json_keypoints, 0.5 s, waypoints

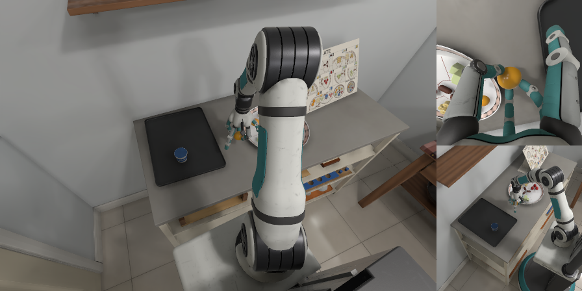R 527 -198 928, 0 1 -100, 99 16 0, 38, tips 0 -28 146, 93 -30 144, 16 22 146, -16 21 146, -90 -29 145. Base. Camera 10 154 1639, 55 -26 -79, -43 -90 0
{"arm": {"points": [527.4, -199.0, 1047.8, 498.2, -202.9, 927.9, 555.9, -193.3, 927.7], "thumb": [0.0, -27.8, 146.0], "index": [92.9, -29.9, 143.7], "middle": [16.0, 22.2, 146.0], "ring": [-15.7, 21.5, 145.8], "little": [-89.8, -29.3, 145.0]}, "base": [0.0, 0.0, 0.000]}

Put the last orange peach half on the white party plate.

{"arm": {"points": [564.5, -308.7, 1031.2, 544.3, -300.1, 911.2, 585.2, -316.4, 911.2], "thumb": [0.0, -18.1, 141.8], "index": [90.6, -29.8, 144.9], "middle": [10.3, 14.5, 142.7], "ring": [-11.4, 15.7, 142.6], "little": [-90.1, -29.7, 144.9]}, "base": [0.0, -0.1, 0.000]}
